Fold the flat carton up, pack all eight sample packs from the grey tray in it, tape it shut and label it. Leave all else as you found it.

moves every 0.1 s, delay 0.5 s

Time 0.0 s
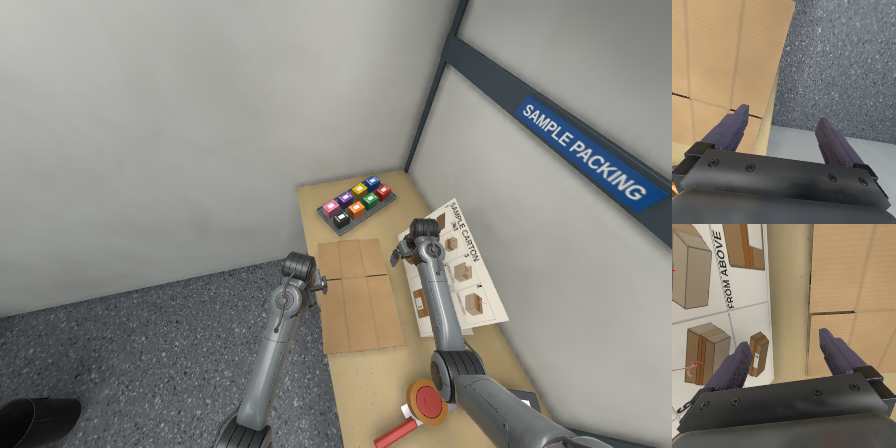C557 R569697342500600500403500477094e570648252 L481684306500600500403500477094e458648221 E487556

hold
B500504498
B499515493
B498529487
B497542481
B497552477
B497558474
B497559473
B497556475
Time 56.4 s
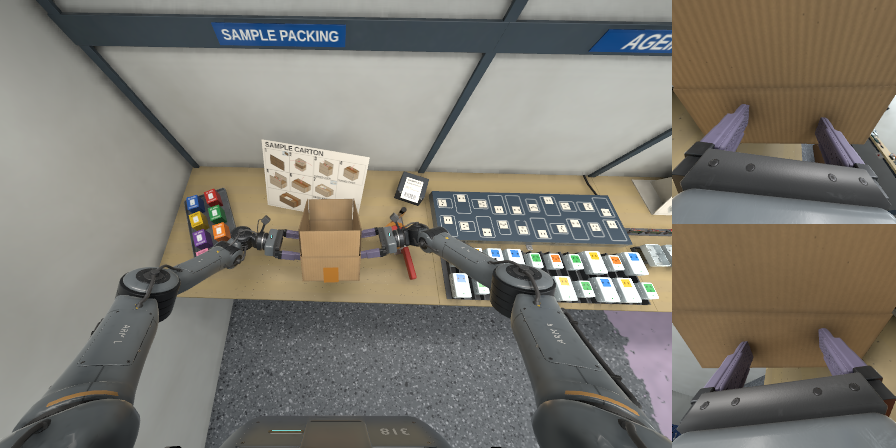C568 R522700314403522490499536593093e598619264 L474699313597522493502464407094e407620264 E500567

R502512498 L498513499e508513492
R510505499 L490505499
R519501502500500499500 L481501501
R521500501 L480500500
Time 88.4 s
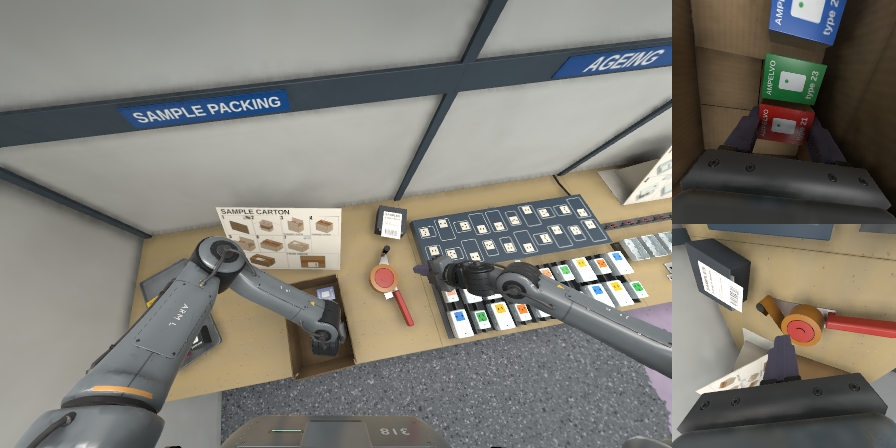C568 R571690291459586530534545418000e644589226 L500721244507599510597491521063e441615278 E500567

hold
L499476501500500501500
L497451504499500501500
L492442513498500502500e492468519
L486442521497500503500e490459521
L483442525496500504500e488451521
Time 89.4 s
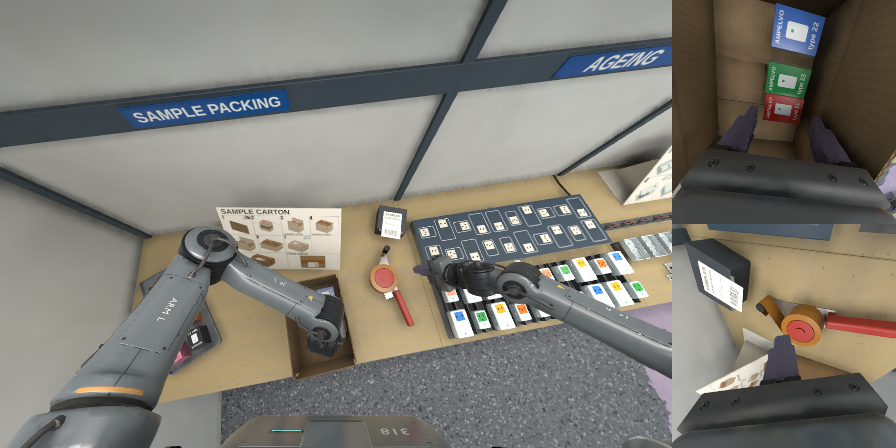C568 R571690291459586530534545418000e644589226 L497701248505600508598493521071e436602285 E500567

L439498521498473497506
L439501520498472497500
L438502520498471497508e429487450
L438503517499471497500e438488444
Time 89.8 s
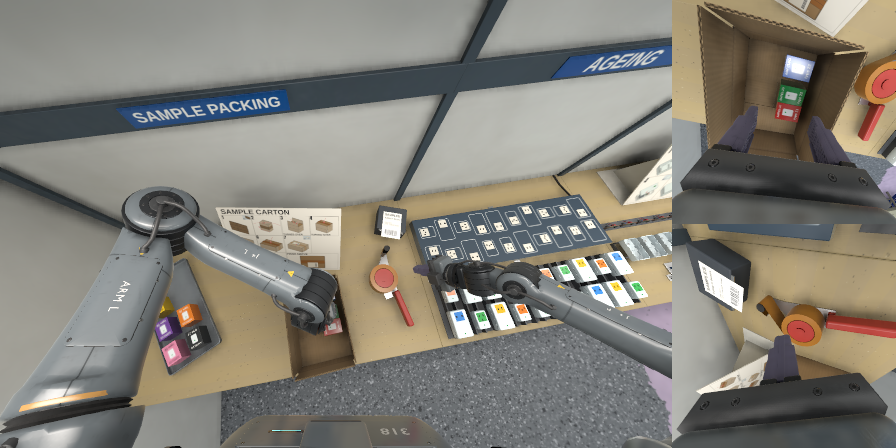C568 R571689291459586530534545418000e644589225 L485680259501600502595498531071e420582288 E500567

L437505510499470497500e445491438
L438509499499470497500
L440513488499471497500
L444517477499472497500
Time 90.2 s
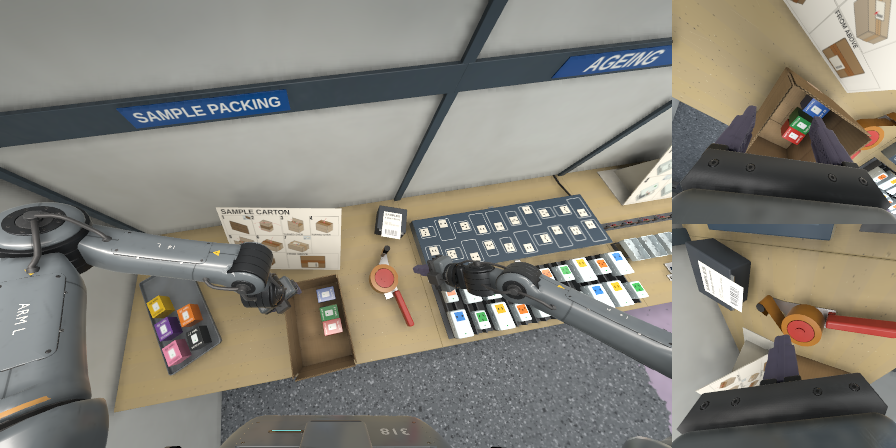C568 R571689291459586530534545418000e644589225 L458679269505600500574497567079e385577270 E500567

L448519469499473497500
L450520464499474497500
L451520463499474497500
L451520463499474497500
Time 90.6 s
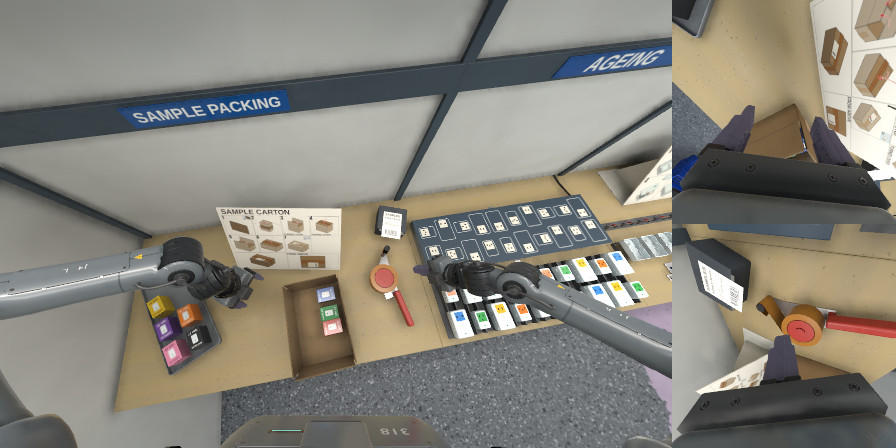C568 R571689291459586530534545418000e644589225 L431682271509600501536495593079e363575241 E500567

L451520463499474498500
L452521464499475498500
L457524468499478497500e500492489
L471531479499485498500e498503516
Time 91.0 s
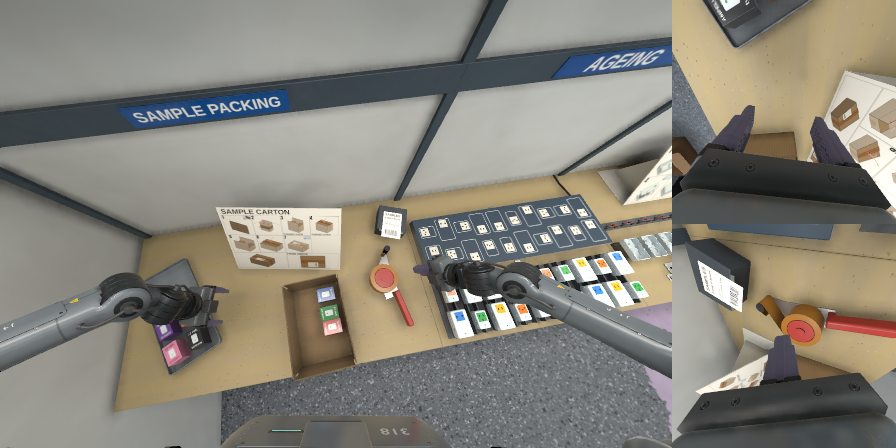C568 R571689291459586530534545418000e644589226 L407690257513599504495497600079e356572212 E500567

L486536490500493500500
L497524497500498500500
hold
L499500500
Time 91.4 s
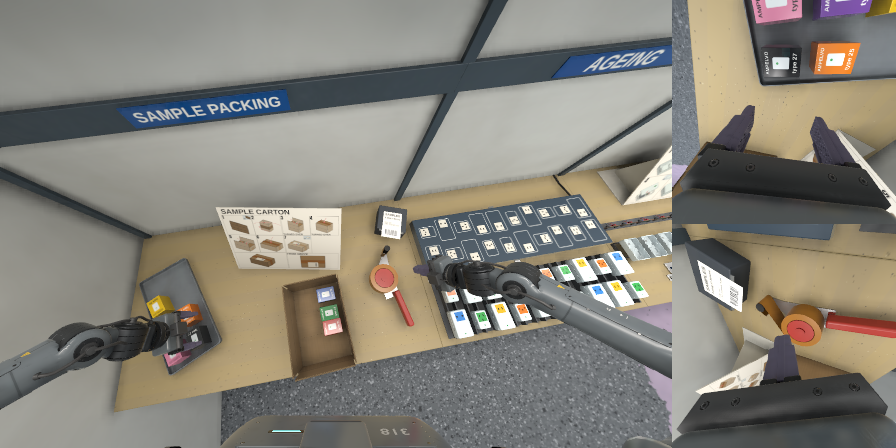C568 R571690291459586530534545418000e644588226 L386700241515599508458499591079e357567199 E500567

hold
hold
hold
L500512500
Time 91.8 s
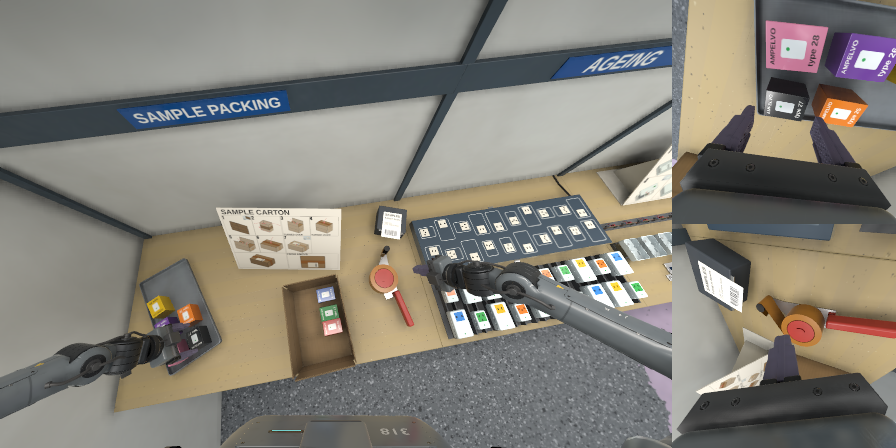C568 R571690291459586530534545418000e644589226 L380712236515598508449501586079e356572207 E500567

L499523500500501500500
L500524500e503517517
L500519499e503516510
L500512498e502511507
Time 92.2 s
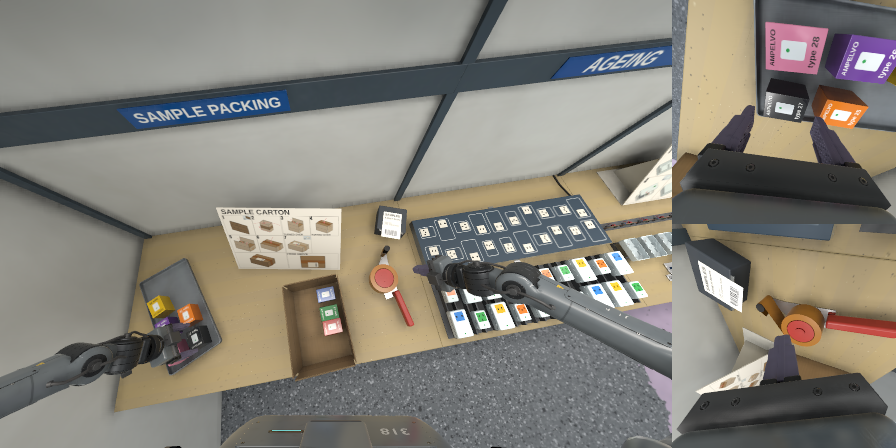C568 R571690291459586530534545418000e644589226 L380711236515599508449500586079e356572207 E500567

L500506500501500500479
L500502502501500500500
hold
hold
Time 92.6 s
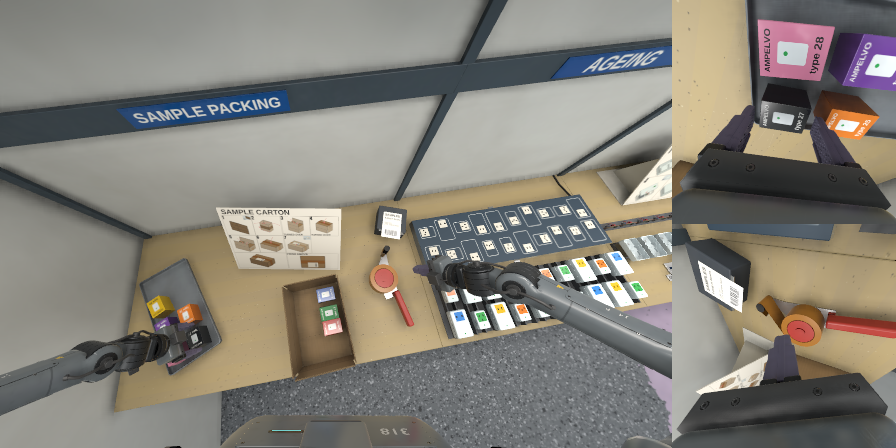C568 R571690291459586530534545418000e644589226 L380720237515599508449501586079e357579214 E500567

hold
hold
L500496500
L500477500500500500492
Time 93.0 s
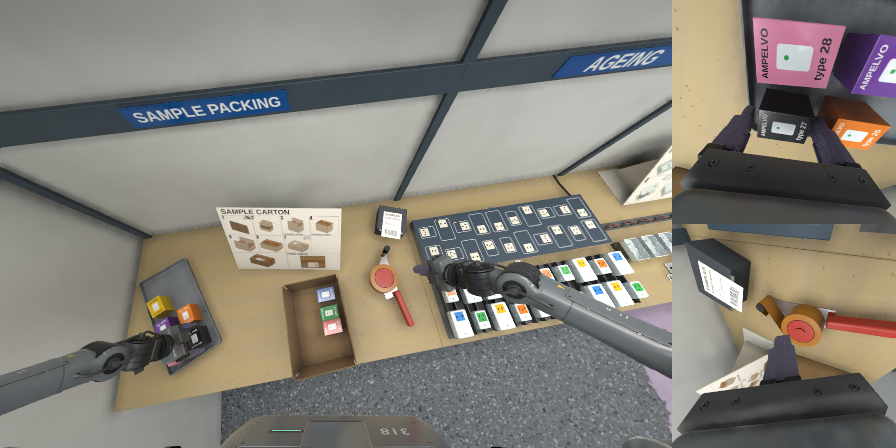C568 R571689291459586530534545418000e644589226 L380722236515598509449500586078e358580216 E500567

L500456501
L504447504500503500504
L512449511500507500500
L526457523500514501500
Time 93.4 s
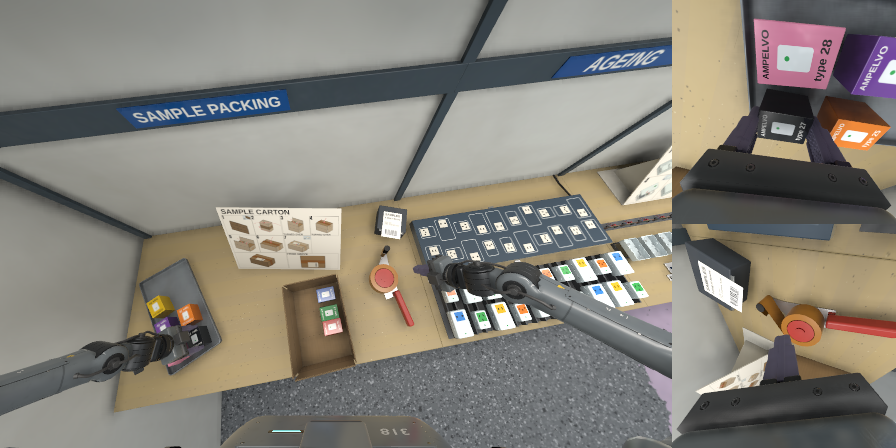C568 R571689291459586530534545418000e644589226 L380722236515598509449500586063e358580215 E500567

L538465532501521502500
L544470537501525502500
L544471538501525502500
L544471538501525503500
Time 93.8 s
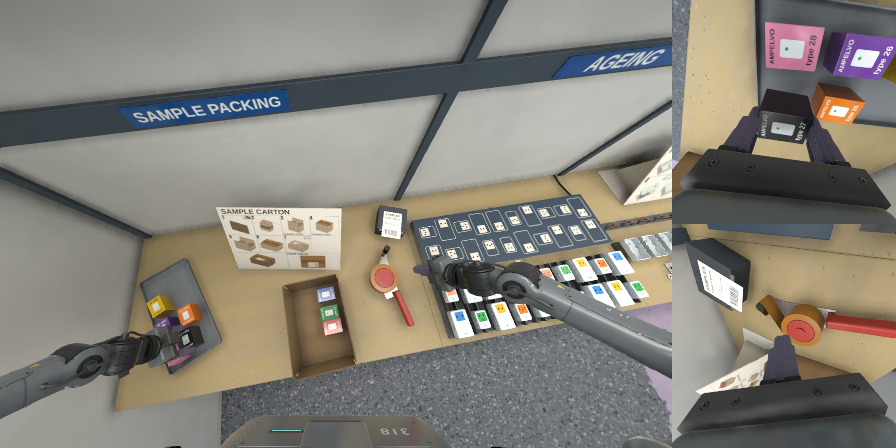C568 R570690291459586530534545418000e644589226 L381703238515599509452500588063e357565201 E500567

L544471537501525503500
L546472536501525502500
L548474533501526502500
L553480522501527503500e518518562
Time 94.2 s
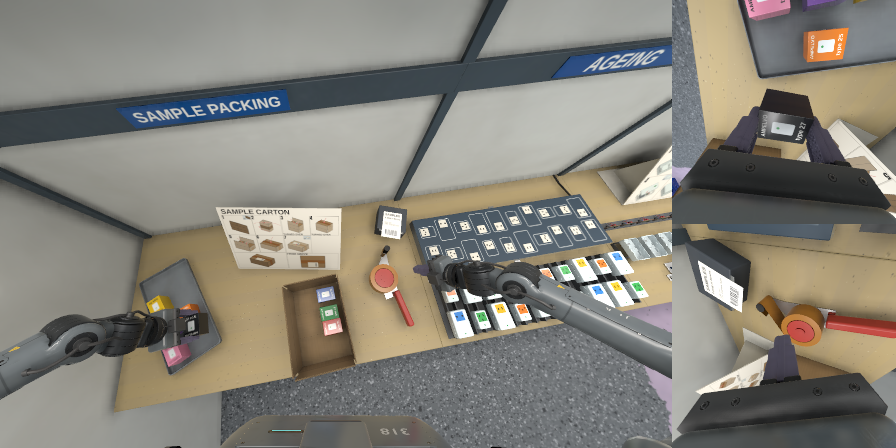C568 R571689291459586530534545418000e644589226 L398688252514599505482497598063e356567206 E500567

L559487509501528503500e526516566
L562495497501528503500e533515567
L563501488501528502500e543508569
L563503484501527502500e555497573
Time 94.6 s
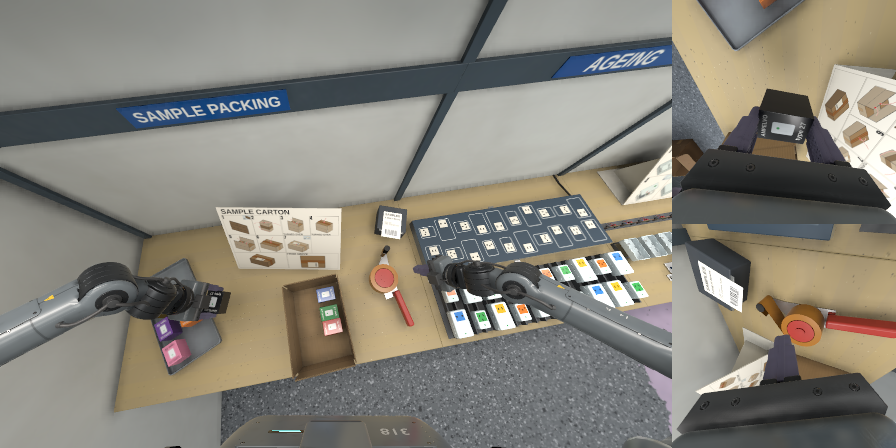C568 R571689291459586530534545418000e644589226 L418675268512599502521495598063e359576227 E500567

L561503483501526503500e567499569
L560503483501526503500e575502559
L560504483501526502500e582498549
L559503484501526502500e587492539
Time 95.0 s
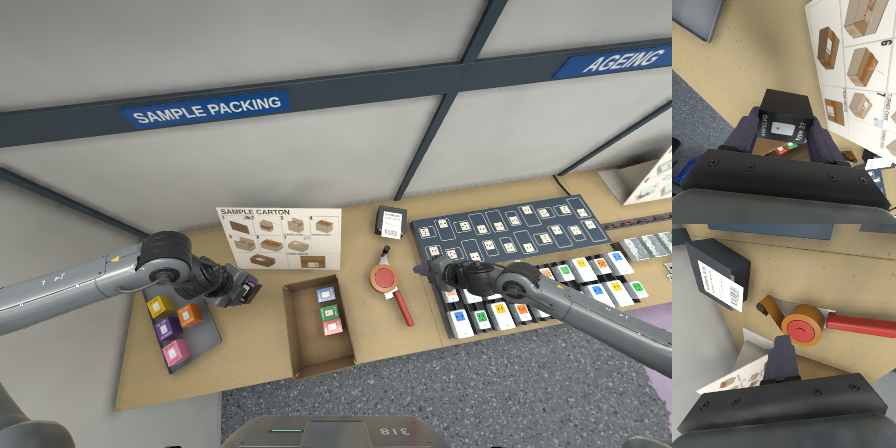C568 R571690291459586530534545418000e644589226 L444671270508600500560496580063e374582257 E500567

L558502485500525502500e588486528
L539502489500516501500e560487514
L515501495500506500500
hold
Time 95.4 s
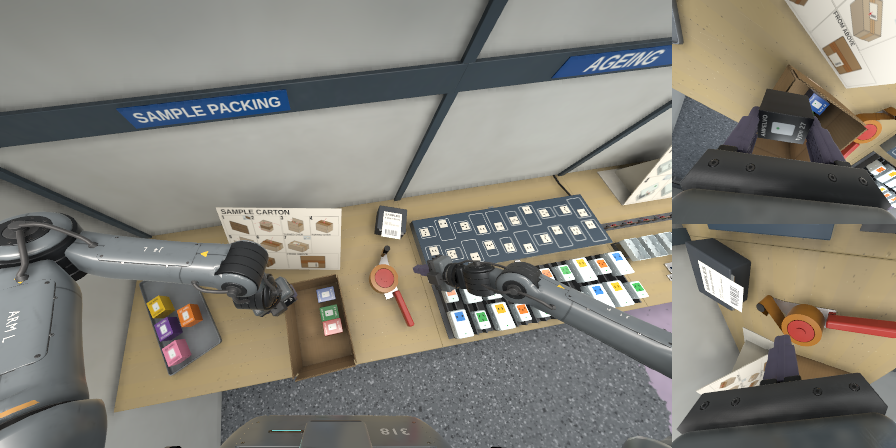C568 R571690291459586530534545418000e644589226 L471672263503600499587498549063e406581284 E500567

L499499500
L501500500
L501513498
L502530494499500499500
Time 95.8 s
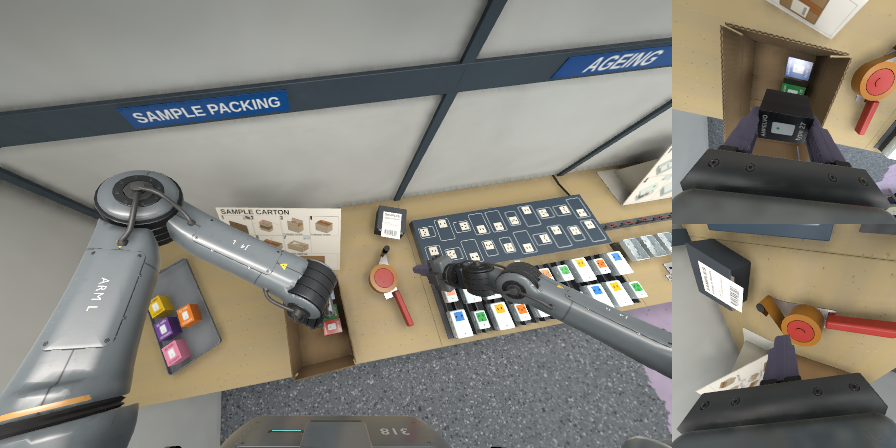C568 R571690291459586530534545418000e644589226 L491674257500600500598500522063e432577291 E500567

L508535482497500498500
L513531471496500496500
L516528464495501495500
L516527462494501495500
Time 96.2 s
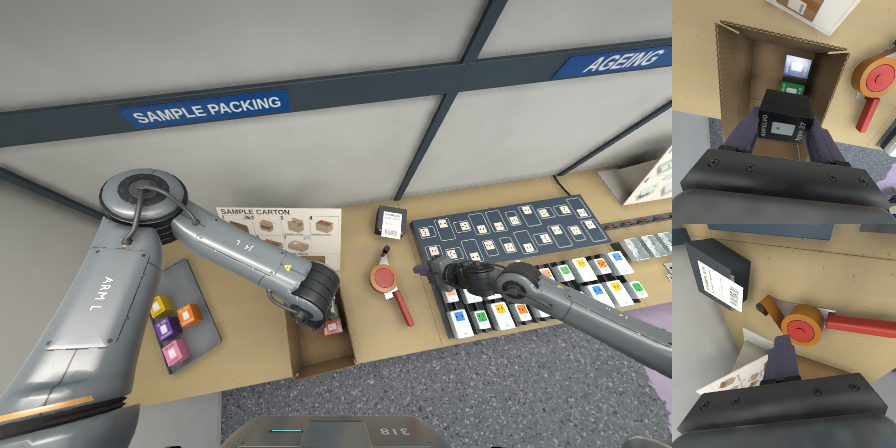C568 R571690291459586530534545418000e644589226 L491674257500600500598500521063e432579291 E500567

L517527462494500495500e509531489
L516529465494500495500e508529488
L512532475496500496500
L505535488498500498500
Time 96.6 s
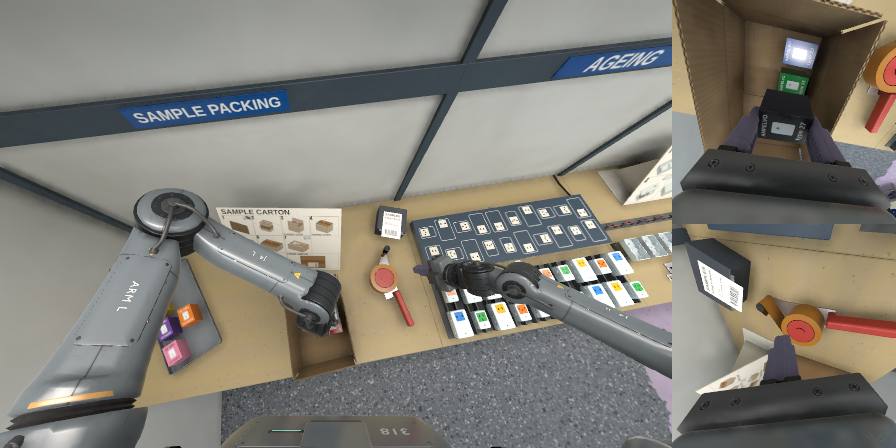C568 R571690291459586530534545418000e644589226 L495689248504600495598497521063e435593288 E500567

L501535496
L500532500
L500525500
L500518501500500500510
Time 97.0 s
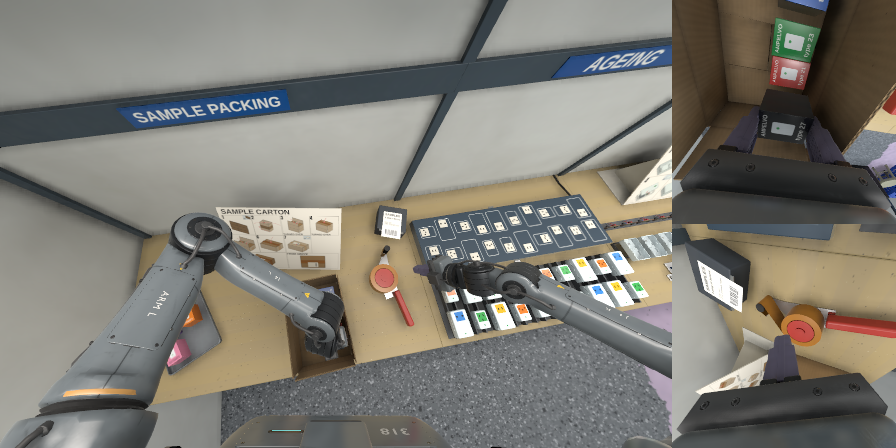C568 R571689291459586530534545418000e644588226 L502702232511598486597492521063e439606283 E500567

L499510501500500500508e496508494
L500503501
hold
L500500500
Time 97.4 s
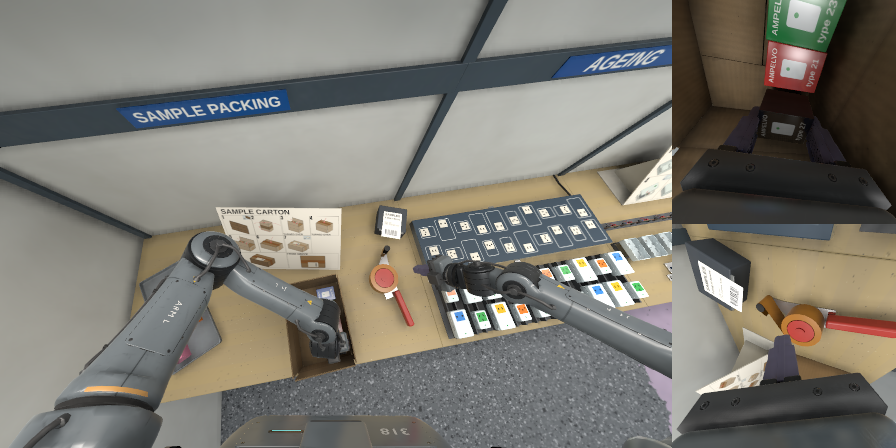C568 R571689291459586530534545418000e644588226 L503716230512598485597492521063e439614278 E500567

hold
hold
hold
L499476502
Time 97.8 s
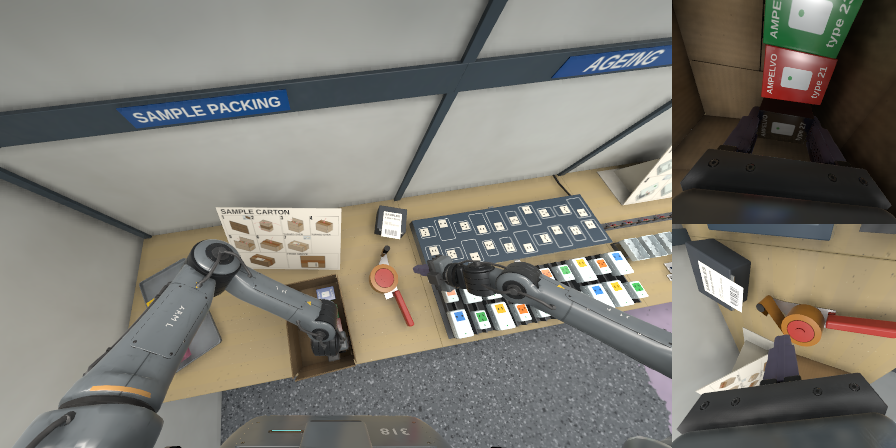C568 R571689291459586530534545418000e644589226 L503720230512598485597491521067e438616276 E500567

L497453507501500501500
L491448522504500503500
L485451534505500504500e495460521
L482452540506499505500
L480452542507499506500
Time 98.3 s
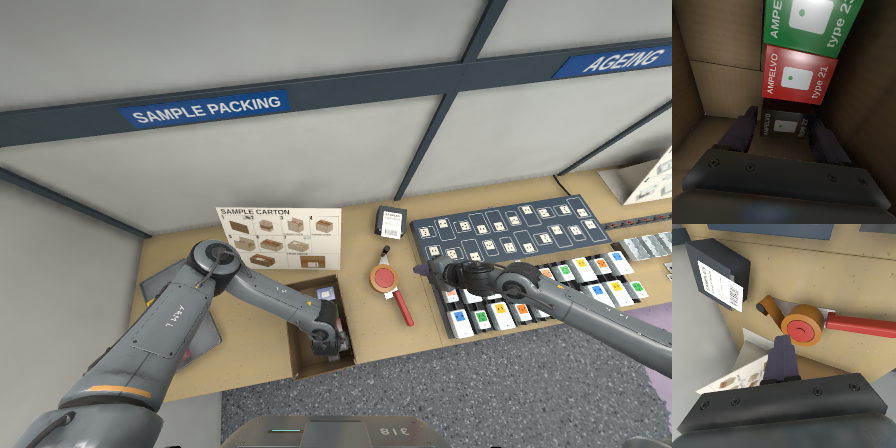C568 R571689291459586530534545418000e644589226 L503719230512598485597492521071e437614278 E500567

L476456541506497507500
L468463540505494507503e481454509
L454477533504487506500e467462501
L443492526503480506505
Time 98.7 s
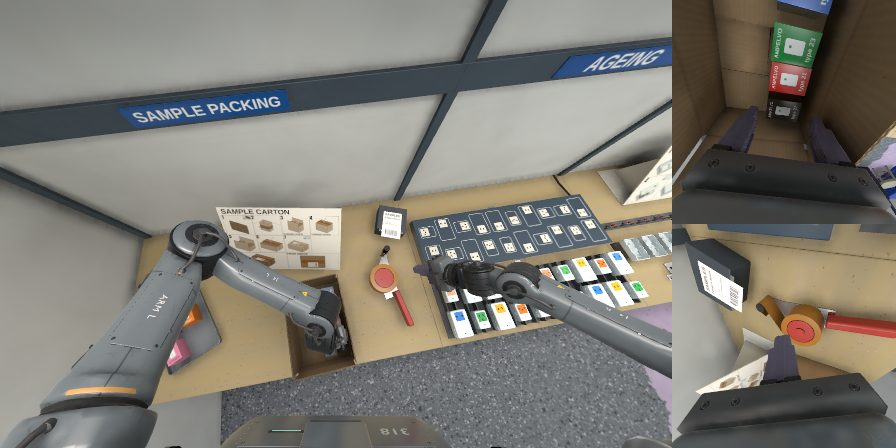C568 R571689291459586530534545418000e644588225 L498696241508599491598494521071e434598286 E500567

L438500522502477506500
L437501521502476506500
L437501520502476506500
L437502519502476505503e452487472
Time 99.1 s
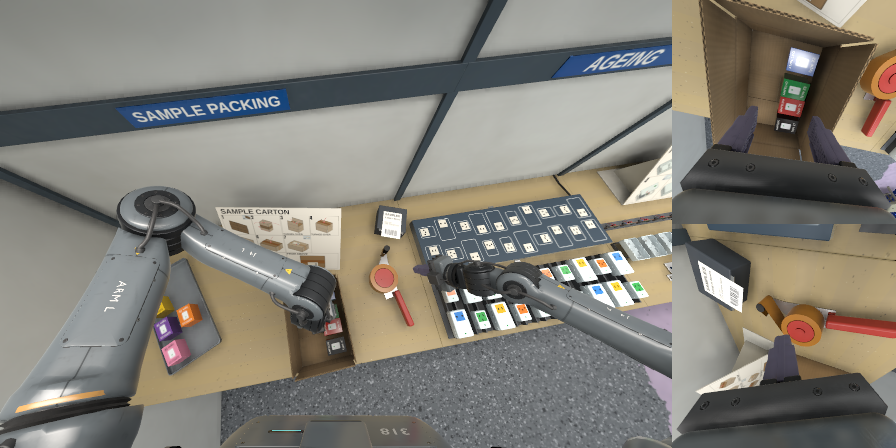C568 R571689291459586530534545418000e644588225 L486679259500600500596501528071e424579290 E500567

L436504514502476505500
L436506507502475506500
L436509498502474506500
L437511491502475506500
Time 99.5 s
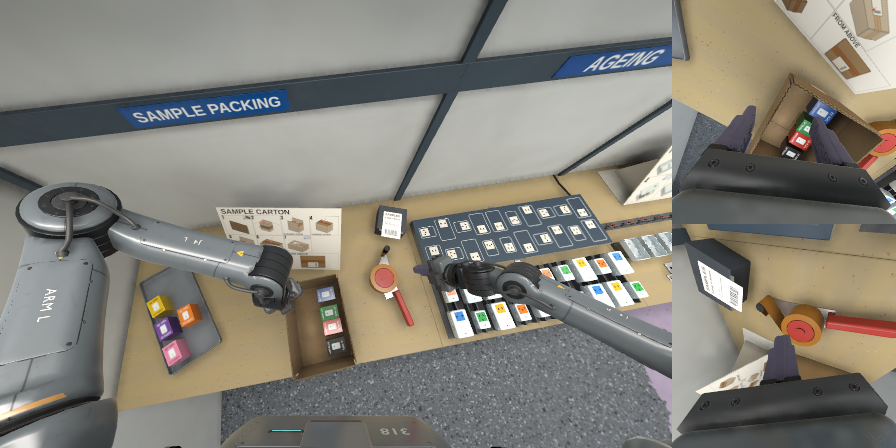C568 R571689291459586530534545418000e644589225 L458678268491600501580507560076e399575281 E500567

L438514483502475506500
L440515479503475506500
L442515477503476506500e473509450
L442515475502476506500e477509449
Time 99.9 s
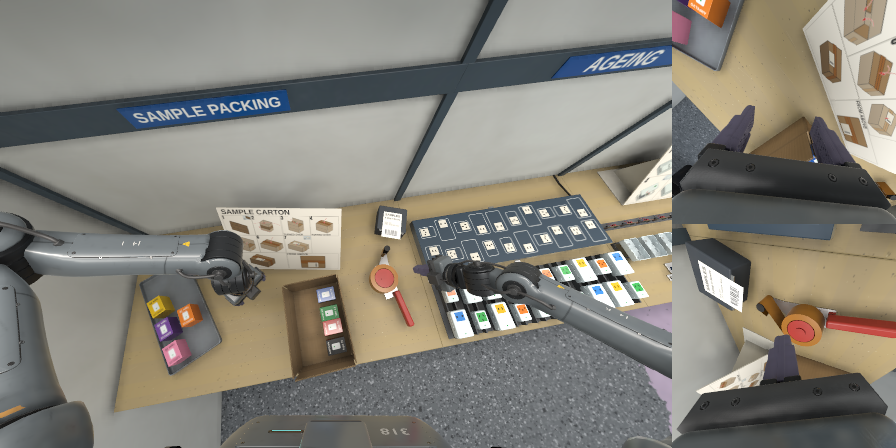C568 R571690291459586530534545418000e644589225 L430681273482598499551510586079e379572265 E500567

L441516475502475506500
L441516477502476505500
L442515476502476505500
L443515476502476506500
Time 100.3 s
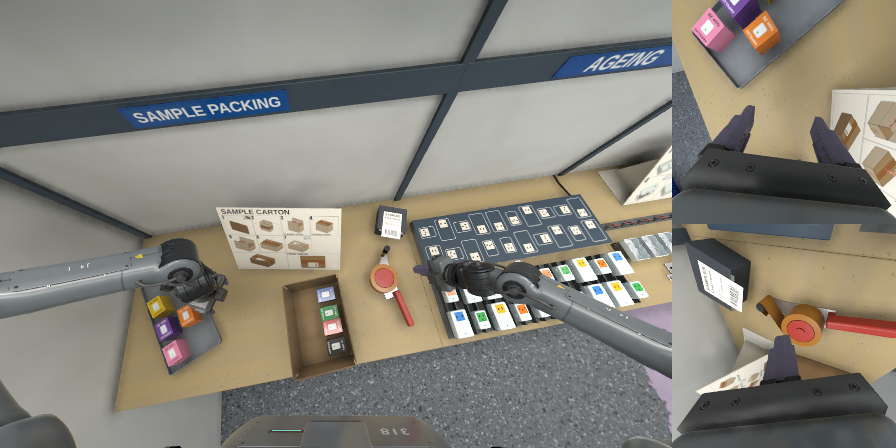C568 R571690291459586530534545418000e644589226 L403687266475597494513510599079e365575244 E500567

L445517477502477505500
L450521480502479505500
L466529486502486503500
L485534493501493502500e505517514
